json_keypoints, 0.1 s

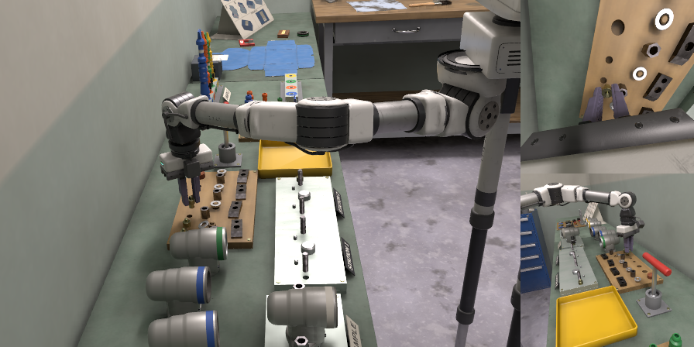R 841 -32 67, 1 -1 -100, -88 -48 0, 16. Base. Camera 600 1145 746, 6 -88 -46, -100 -4 -5
{"arm": {"points": [839.9, -30.0, 187.3, 856.6, -23.0, 67.3, 824.8, -40.5, 67.3]}, "base": [0.0, 0.0, 0.000]}

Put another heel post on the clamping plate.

{"arm": {"points": [794.9, -25.5, 224.3, 804.8, -22.2, 104.3, 786.1, -30.4, 104.3]}, "base": [-0.1, -0.1, 0.000]}
